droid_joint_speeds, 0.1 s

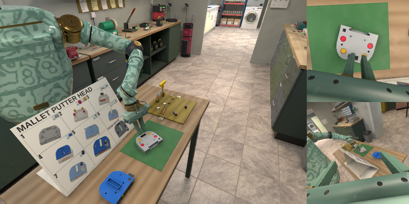R joints 3 59 27 120 -77 92 -64, 347 -284 432, 23 94 -26, 95 -28 -14, 110. L joints 50 60 -78 106 -157 75 38, 442 324 57, 33 6 -94, 7 -100 -4, 16. Torso joints 448. Base. Camera 939 -11 622, -64 53 -56, 65 76 -1

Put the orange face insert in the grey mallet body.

[-0.01, 0.00, 0.01, -0.01, 0.00, 0.01, -0.01, 0.00, 0.12, 0.41, -0.09, -0.05, 0.61, -0.23, -1.22, 0.85, 0.000, 0.000, 0.000, 0.00]
